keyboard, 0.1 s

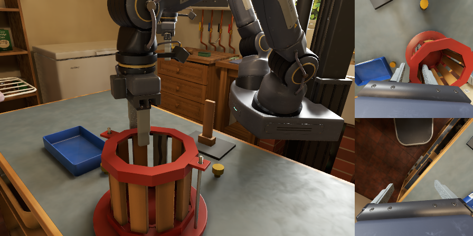R -31 158 991, 0 100 0, -1 0 -100, 110. L -67 218 430, 0 100 0, 42 0 -91, 46. Base. Camera 1180, 1 40 92, 100 -3 0

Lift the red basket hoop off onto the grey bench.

L> x37
